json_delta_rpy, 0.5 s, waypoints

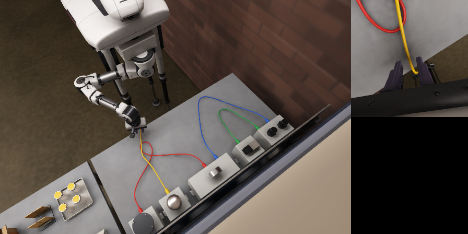R 478 -215 38, 0 1 -100, -41 -91 -1, 29. Base. Camera 1042 -269 1177, -40 22 -89, 55 83 -5

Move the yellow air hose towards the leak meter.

{"arm": {"position": {"x": -1.3, "y": -0.1, "z": -25.8}, "rotation": {"roll": -0.1, "pitch": 0.0, "yaw": 0.0}}, "base": {"forward": 0.2, "left": 0.0, "turn_left": 0.0}}
